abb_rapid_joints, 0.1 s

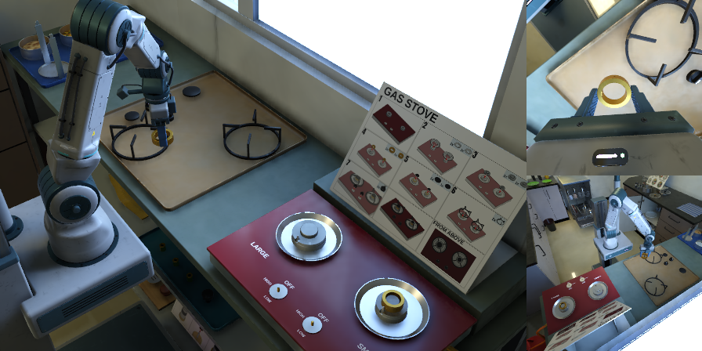R joints 10 18 45 127 -19 41 74, 390 184 114, 0 1 -100, 44 90 1, 59. Torso joints 454. Base. Camera -189 -1023 1114, 46 60 -66, 79 -61 0
MoveAbsJ [10.4,18.4,44.7,127.1,-19.1,41.1,73.8], vmax, fine, tool0;
g_MoveTo 59.0;
Set_torso [454.4];
Set_base [0.0,0.0,0.0];

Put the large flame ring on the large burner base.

MoveAbsJ [20.7,16.1,46.1,129.0,-17.3,41.2,63.9], vmax, fine, tool0;
g_MoveTo 47.5;
Set_torso [455.2];
